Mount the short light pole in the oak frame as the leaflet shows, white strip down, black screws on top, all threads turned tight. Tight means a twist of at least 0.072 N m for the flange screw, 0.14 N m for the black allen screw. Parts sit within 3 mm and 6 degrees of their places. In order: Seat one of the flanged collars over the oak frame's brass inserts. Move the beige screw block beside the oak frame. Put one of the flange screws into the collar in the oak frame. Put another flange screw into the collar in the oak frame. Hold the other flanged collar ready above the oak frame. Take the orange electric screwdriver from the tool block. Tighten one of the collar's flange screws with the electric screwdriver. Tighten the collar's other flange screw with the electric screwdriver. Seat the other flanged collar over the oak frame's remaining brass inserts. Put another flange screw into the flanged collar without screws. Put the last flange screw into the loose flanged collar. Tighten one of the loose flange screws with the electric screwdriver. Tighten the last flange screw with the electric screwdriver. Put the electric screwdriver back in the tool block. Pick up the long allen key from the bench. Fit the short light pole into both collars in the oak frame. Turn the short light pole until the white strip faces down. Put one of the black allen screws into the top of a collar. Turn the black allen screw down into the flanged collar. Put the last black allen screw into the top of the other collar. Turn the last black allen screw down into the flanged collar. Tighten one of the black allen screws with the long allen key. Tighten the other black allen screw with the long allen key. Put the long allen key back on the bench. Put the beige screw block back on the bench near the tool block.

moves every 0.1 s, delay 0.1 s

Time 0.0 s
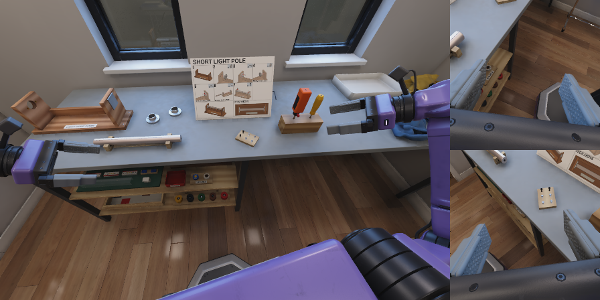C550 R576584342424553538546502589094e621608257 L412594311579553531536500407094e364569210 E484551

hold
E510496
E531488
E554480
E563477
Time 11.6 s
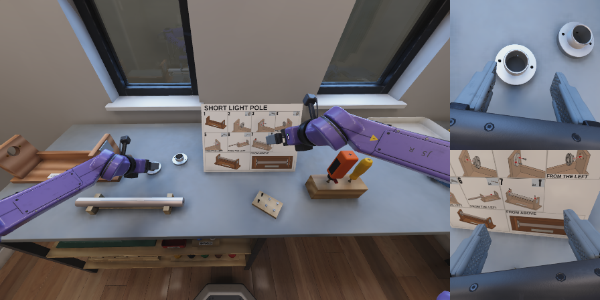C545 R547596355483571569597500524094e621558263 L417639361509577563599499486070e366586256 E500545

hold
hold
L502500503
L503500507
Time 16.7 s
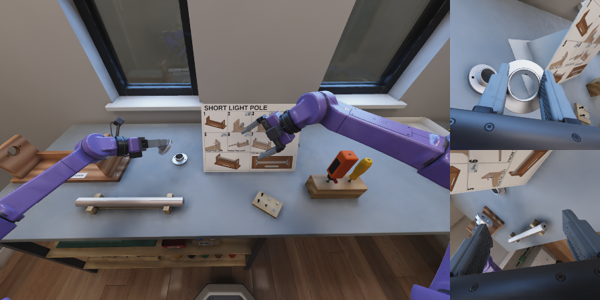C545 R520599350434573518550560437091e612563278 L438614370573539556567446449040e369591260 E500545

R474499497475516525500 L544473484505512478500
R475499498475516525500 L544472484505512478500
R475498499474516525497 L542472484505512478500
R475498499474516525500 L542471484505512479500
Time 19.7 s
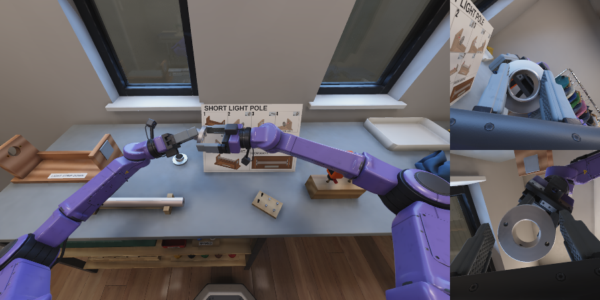C545 R479594353405519524476499403084e600583292 L476589356594474524499432427040e383614270 E500545

R500500500500500500460
R500500500500500500490
R500500500500500500490
R500500500500500500490
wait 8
L500500499500500500524
hold
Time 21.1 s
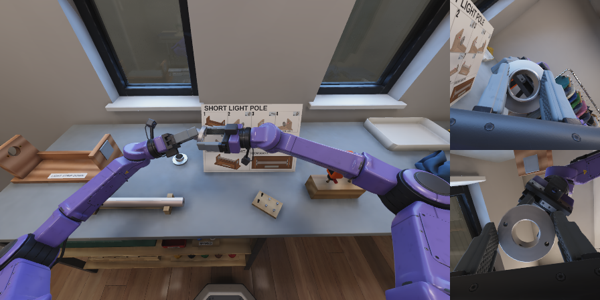C545 R479594353405519523476499403071e600583292 L476589356593474524499432427040e383614270 E500545

hold
R499499499
L499500500
L498501500
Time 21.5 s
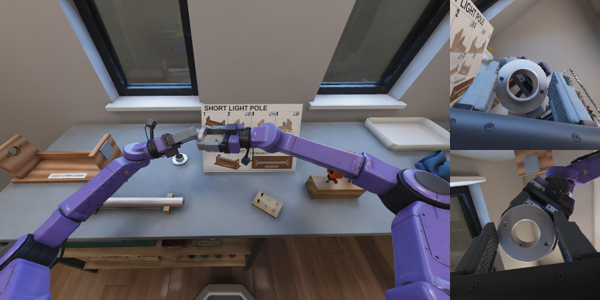C545 R479594353405519523476499403071e600583292 L476589356593474524499432427064e383614270 E500545

L492502498
L483505495
R501499500 L473507493501501502500
R503499500501500499500 L466508491502501506500
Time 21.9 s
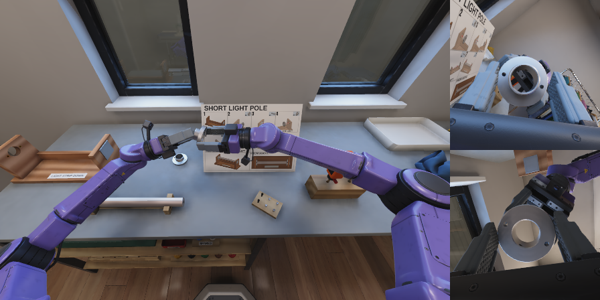C545 R479594353405519523476499403071e600583292 L472590354594474524499432427064e381614268 E500545

R510499499505499497500 L468508492503502512500
R521498498510497494500 L476506494503501519500
R535497498516496491500 L485504498502498524500
R548495498522494489500 L491503501501493527500
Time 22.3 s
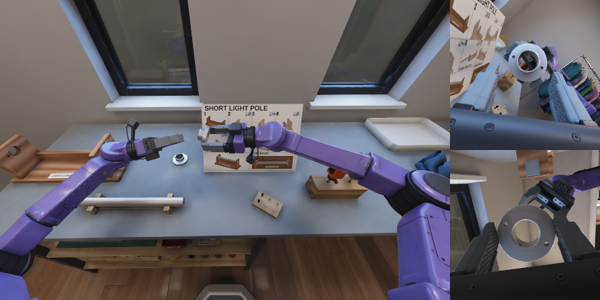C545 R484594353405522523478508403071e603582290 L461593352597490522510435425064e375607263 E500545

R555495497526493487500 L494503503500488527500e484460491
R557495497527493486500 L494503503499485527500e485460488
R552496497524494487500 L492504503498482526500e489464489
R543496498520495489500 L491504503498481526500
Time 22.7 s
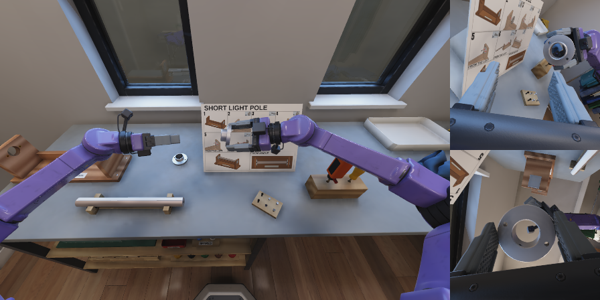C545 R504592352408530524490542410071e613580281 L458594353590523536543445429064e369592261 E500545

R530497499514496492500 L491503504498481526500
R516498500508497495500 L491503504498481526500
R507499500504499498500 L490503504498481526500
L489502504499481526500
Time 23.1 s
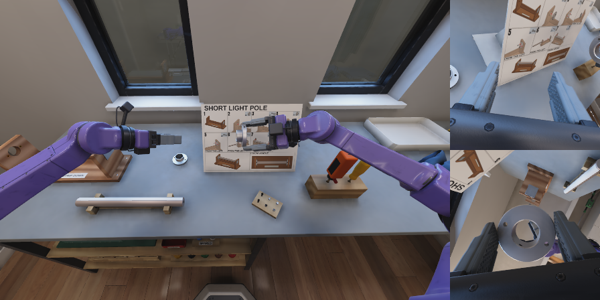C545 R514591351410535525499557418071e618579274 L455596354566551555574463444064e367584259 E500545

L489501503499481525500
L490500503499482524500
L491500502499484520500
L493500501499488515500
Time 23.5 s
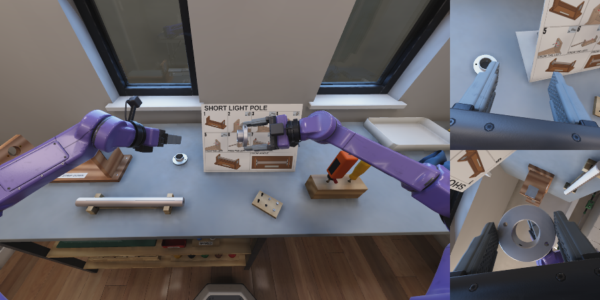C545 R515591351410535526499557418071e618579273 L451596356533567566593490464064e370579266 E500545

L496500500499493509500
hold
L499500500
L499500500500500501500
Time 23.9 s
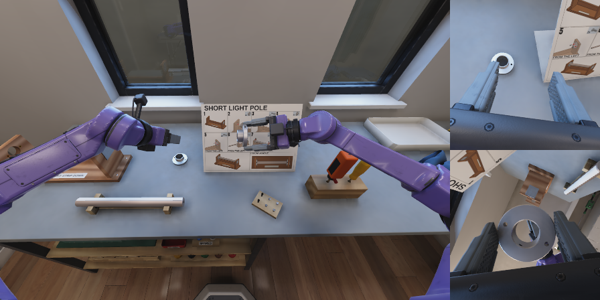C545 R515591351410535526499557418071e618579273 L450596356520571568596500473064e373577270 E500545

hold
R500500500
R501500500 L502501499500501500503
R507500500 L507503498500504500500
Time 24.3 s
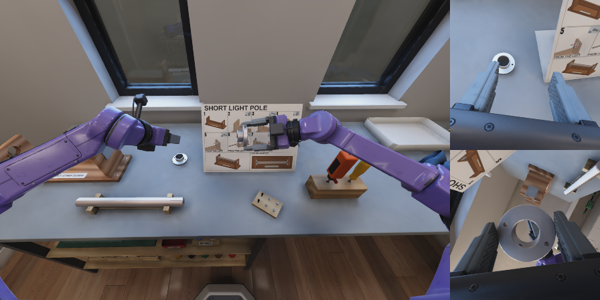C545 R515591351410535526499557418071e618579273 L450596356519571568596500473064e373576271 E500545

R516499500 L515506496500509500505
R530499500 L529511492499517501500
R542500500 L542516488499525501503
R551500499 L552520486499531501500e508511515
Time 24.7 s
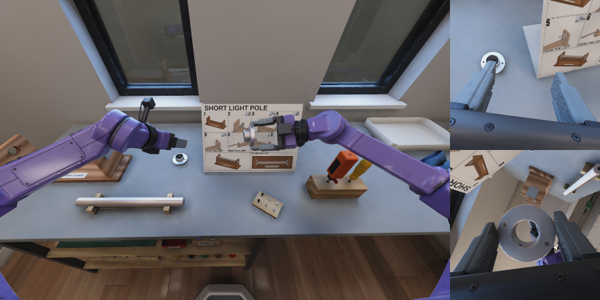C545 R522591351410535526499557418071e621580270 L457599354529571564591501458075e374577272 E500545

R555500500 L555522484500534501504e513515518
R550499500 L557523483500535501500
R541500500 L557523482499535501504
R527500500 L556523482499535501500
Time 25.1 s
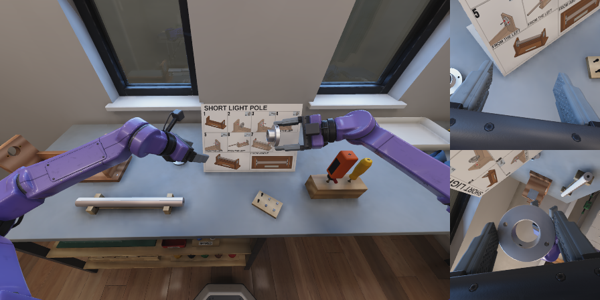C545 R541591351410535526499558418071e625580261 L477607348551572546565502424083e378582278 E500545

R516500500 L555523482499535501503
R506500500 L554523481500535501500
L554523481500536501504
L553523481499536501500
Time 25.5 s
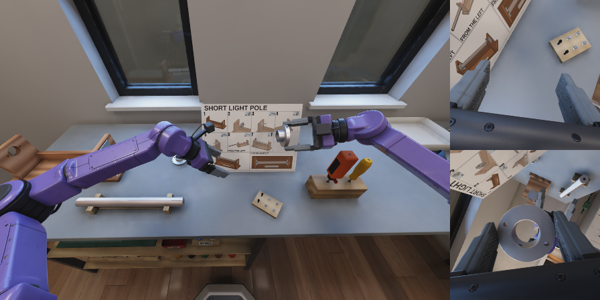C545 R547591351410535526499557418071e626580258 L498616340565574518524502403090e388585289 E500545

L553523481499535502503e549511529
L552523480499535502500e555510527
L551522481500534501500e558508523
L547521482500533501500e561504519
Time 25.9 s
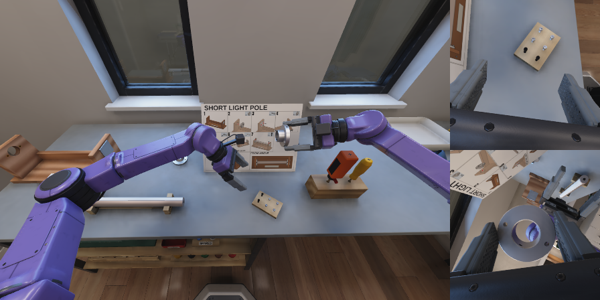C545 R547591351410535526499557418071e626580258 L518625333564576486478500402093e407589300 E500545

L542519484500530501500
L532515487500523501500
L522510492501516500500
L511505496501508500500
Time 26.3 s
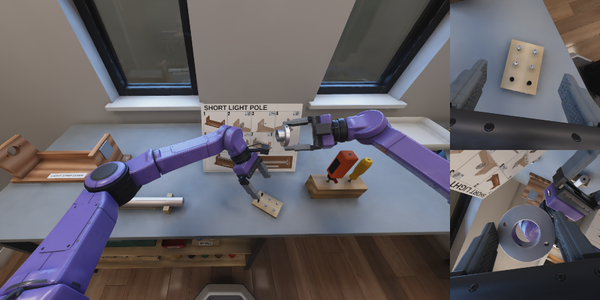C545 R547591351410535526499557418071e626580258 L533632327554576464445499416093e429590305 E500545

hold
hold
hold
hold
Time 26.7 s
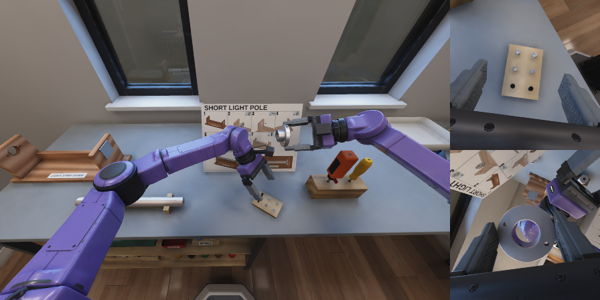C545 R547591351410535526499557418071e626580258 L535632327552577462441500419093e434590306 E500545

L502508498500500500492
L504517496
L507530492500499500500
L509537490
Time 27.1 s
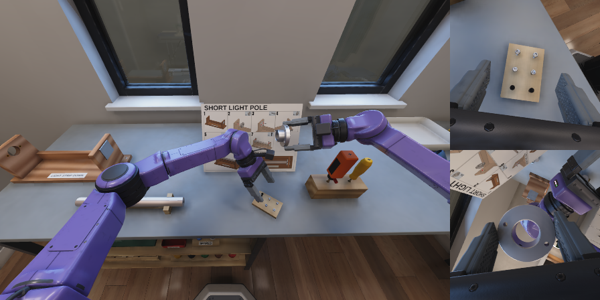C545 R547591351410535526499557418071e626580258 L536636326552577462441500419085e434591305 E500545

L510538490
L509532492
L506521495
L504513497
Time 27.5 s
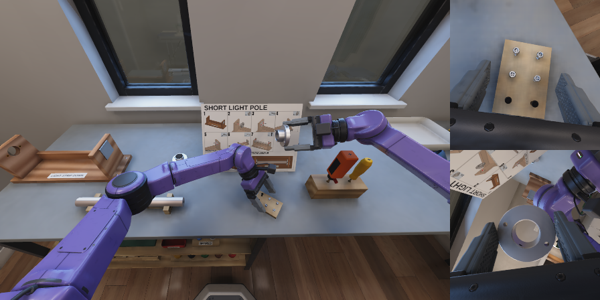C545 R547591351410535526499557418071e626580258 L539650322552577463442500419085e436598304 E500545

hold
hold
hold
L499500500500500500460
L500500500500500500460
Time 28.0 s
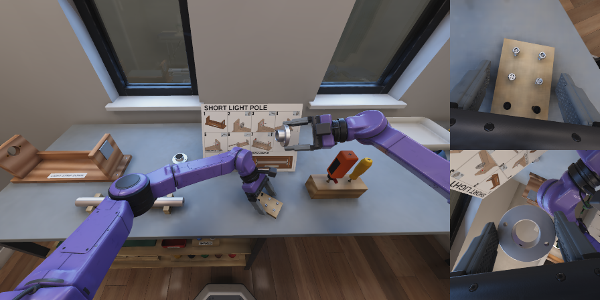C545 R547591351410535526499557418071e626580258 L540652322552577463442500418085e438600303 E500545

L500500500500500500460
L500500500500500500490
L500500500500500500490
L500500500500500500490
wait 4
L500495500
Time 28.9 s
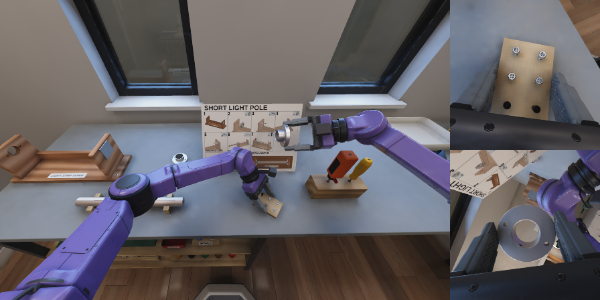C545 R547591351410535526499557418071e626580258 L540652322552577463442500419068e438600303 E500545

L499489500
L498477500500499500500
L496467500500497500500
L488461503500492500500
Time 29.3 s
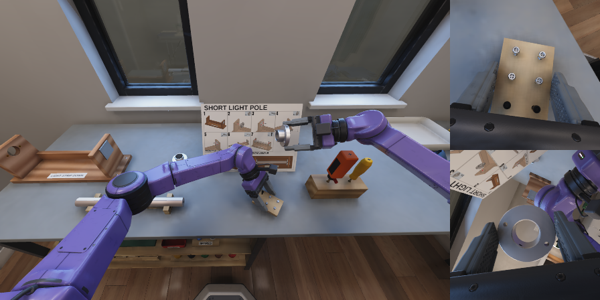C545 R547591351410535526499557418071e626580258 L540647322553577463443500418068e437598304 E500545

L478462506500486500500
L466469511500478499500
L457476513499473499500
L451480515499470500500
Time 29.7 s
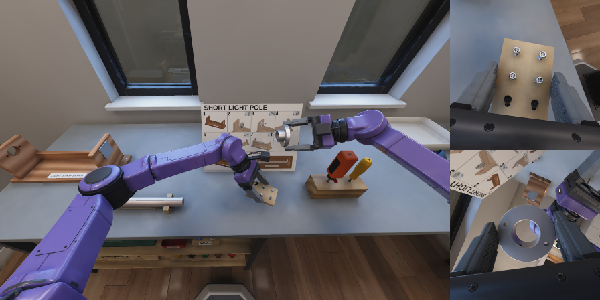C545 R547591351410535526499557418071e626580258 L530634325559577476462501408068e424593304 E500545

L449481515499468500500
L449481515500468500500
L449482515500468500500e451491474
L448482515499468501500e457491473
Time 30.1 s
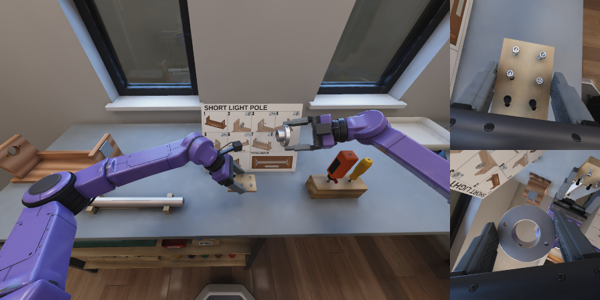C545 R547591351410535526499557418071e626580258 L511626331565576502502500400068e402590297 E500545

L447482516499467500500
L447482516500467500500
L446482516500468500500
L446482515499468501500
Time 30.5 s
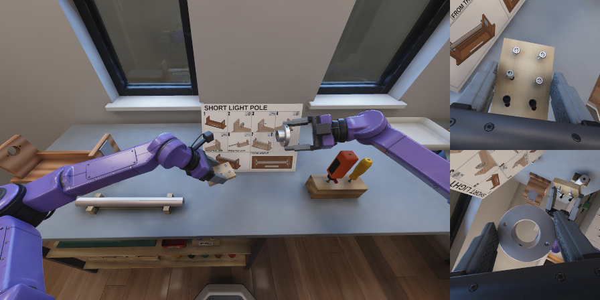C545 R547591351410535526499557418071e626580258 L492620337559576528543500410068e386586286 E500545

L445482515499467501500
L445482515500467501500
L444482515500467500500
L443481515500467500500e487492480
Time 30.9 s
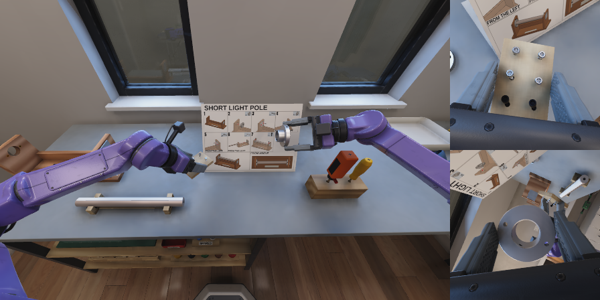C545 R547591351410535526499557418071e626580258 L471613343542576549577500436068e376581276 E500545

L443482514499467501500e489494483
L445482513499469501500
L450484511499471501500
L461487508500477501500
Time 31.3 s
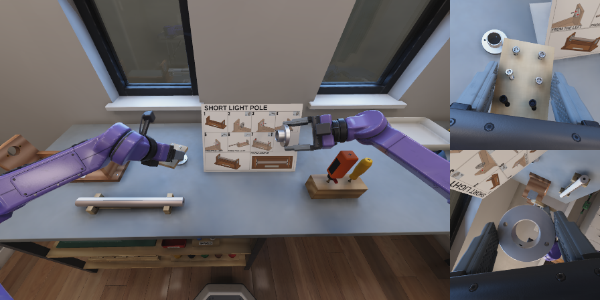C545 R547591351410535526499557418071e626580258 L450606348519577562596499472068e372578269 E500545

L473492506500484501500
L486496503500492500500
hold
L499500500
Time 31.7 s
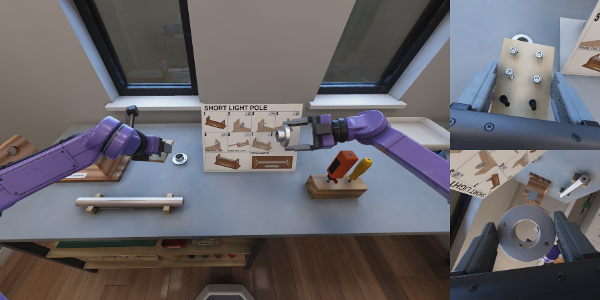C545 R547591351410535526499557418071e626580258 L441603350507577564600500490068e371576266 E500545

L500500500
hold
R500496500
R500491500
R500482500
R500474500
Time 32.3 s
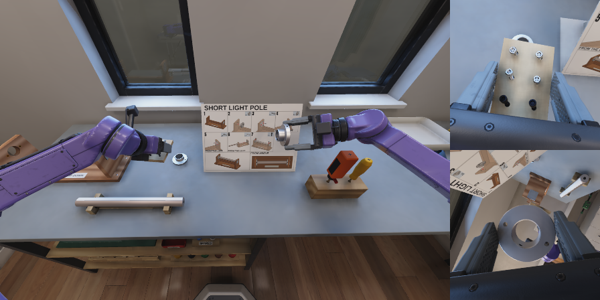C545 R547590351410535526499557418071e626580259 L441603350507577564600500490068e370577266 E500545

R500472500
R500475500
R500483499
hold
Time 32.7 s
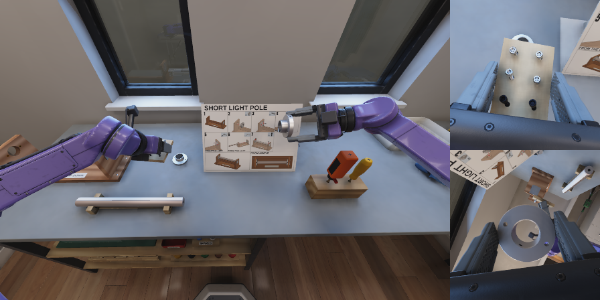C545 R547581351410535526499557418071e626578260 L441603350507577564600500490068e371577266 E500545

hold
hold
hold
B500500503
B500500509
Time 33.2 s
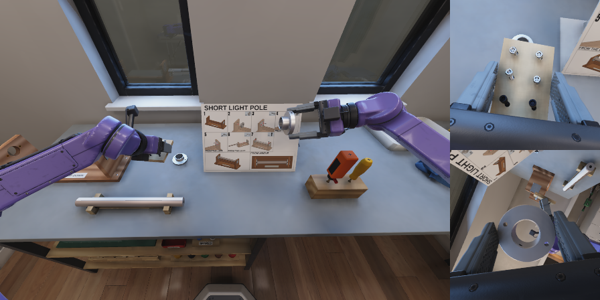C545 R547578351410535526499557418071e626577260 L441603350507577564600500490068e371577266 E500545

B500500516
B500500523
R498499500 B500500529
B500500535
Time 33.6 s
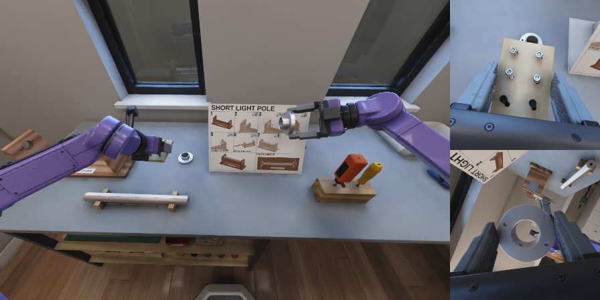C545 R547579351410535526499557418071e626577258 L441603350507577564600500490068e371576268 E500545

L499500499 B500500541
B500500547
R499500500 B500500552
L499499500500499500500 B500500557
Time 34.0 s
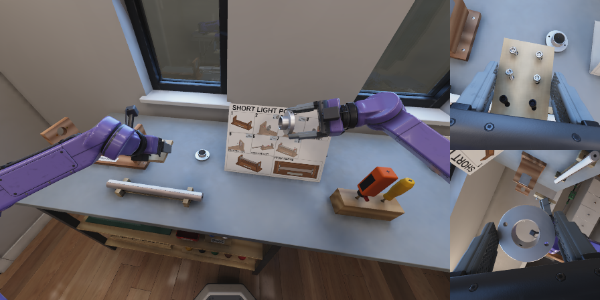C545 R547578351410535526499557418071e626577257 L441603350507577564600500490068e371577269 E500545

L499499500 B500500562
B500500567
R499499500500499500500 L499500499 B499500570
B499500574
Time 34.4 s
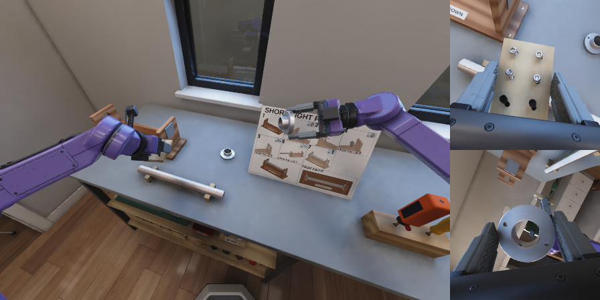C545 R547579351410535526499557418071e627577257 L440603350506577564600500491068e372576270 E500545

B500500577
B500500581
B500500583
B500500585
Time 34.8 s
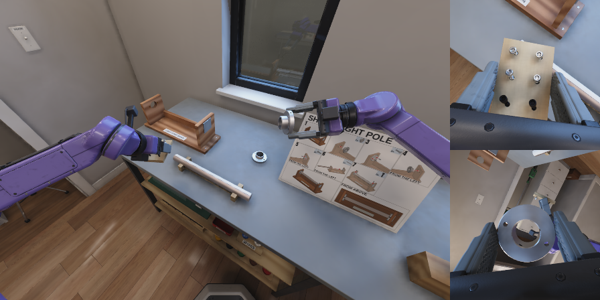C545 R547579351410535525500557418071e627577256 L440603350506577564600500491068e372576270 E500545

B500500586
L499499499 B499500587
B499500587
B500500587
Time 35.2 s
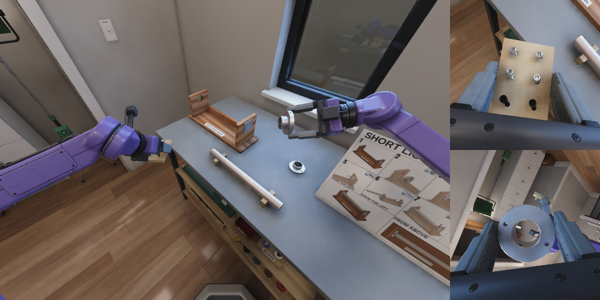C545 R547579351410535525500557418071e627577256 L440603350506577564600500491068e372576270 E500545

B500500587
B500500586
B500500584
B500500582
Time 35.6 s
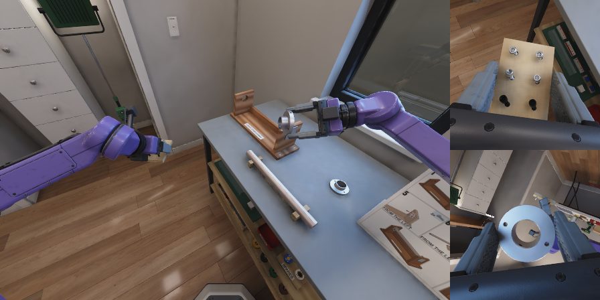C545 R546579351410535525500557418071e627577256 L440603350506577564600500491068e372576270 E500545

B500500579
B500500576
B500500572
B499500569
